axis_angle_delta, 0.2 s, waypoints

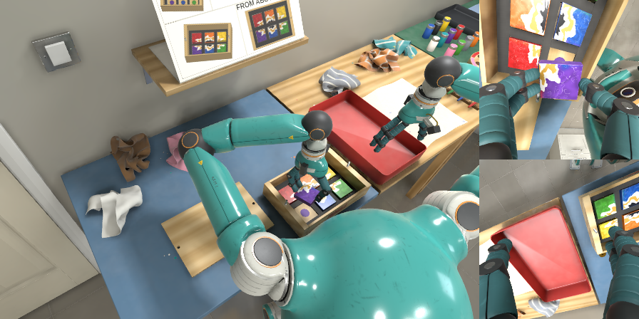R 351 -264 197, 0 0 -100, 0 100 0, 126, tips 0 -75 146, 12 74 147, -12 74 147. L 304 18 104, -15 -5 -99, -83 -53 16, 51, tips 0 35 145, 12 -33 147, -12 -33 147. Base. Camera -121 359 862, 60 -19 -78, -26 -97 3

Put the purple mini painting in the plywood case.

right position: 0.0 0.0 0.0
left position: -0.6 -0.2 -1.9; rotation: -0.15 -0.01 -0.99 6.6; gripper: 3.7; thumb: 0.0 -1.0 -0.2; index: 0.0 0.8 -0.1; middle: 0.0 0.8 -0.1
base: 0.0 0.0 0.0
